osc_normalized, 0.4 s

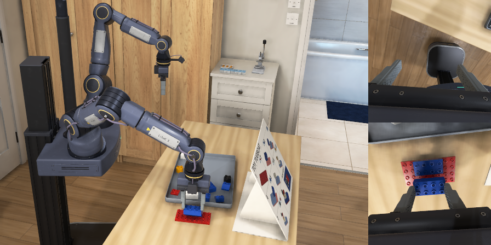R 496 -486 888, 0 -1 -100, 98 -18 0, 56. L 375 233 1069, 0 0 -100, 0 -100 0, 110. Camera 413 -1752 1798, 3 91 -42, 100 -2 2

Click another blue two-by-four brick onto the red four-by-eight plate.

[0.002, -0.001, -0.026, 0.014, -0.004, 0.015, 0.15, 0.000, 0.000, 0.000, 0.000, 0.000, 0.000, -1.00]
